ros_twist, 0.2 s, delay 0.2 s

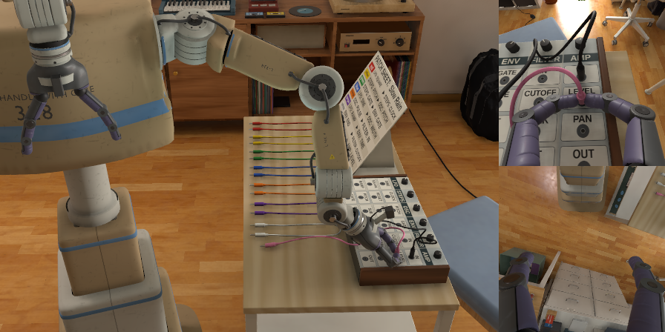R 284 8 1239, 0 0 -100, 0 100 0, 126, tips 0 -74 146, 0 74 147. L 308 682 798, 18 71 -68, 97 -25 -1, 5, tips 0 11 129, 0 -11 130. Base. Camera 1145 78 1732, -79 23 -57, 28 96 -2

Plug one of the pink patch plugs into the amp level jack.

right_twist: {linear: {x: -0.001, y: 0.000, z: 0.001}, angular: {x: 0.00, y: 0.00, z: 0.00}}
right_gripper: {position: 0.126}
right_thumb: {thumb_x: 0.000, thumb_y: 0.000, thumb_z: 0.000}
right_index: {index_x: 0.000, index_y: 0.000, index_z: 0.000}
left_twist: {linear: {x: 0.002, y: 0.002, z: 0.003}, angular: {x: 0.00, y: 0.00, z: 0.00}}
left_gripper: {position: 0.011}
left_thumb: {thumb_x: 0.000, thumb_y: 0.037, thumb_z: 0.011}
left_index: {index_x: 0.000, index_y: -0.048, index_z: 0.014}
cmd_vel: {linear: {x: 0.000, y: 0.000}, angular: {z: 0.00}}
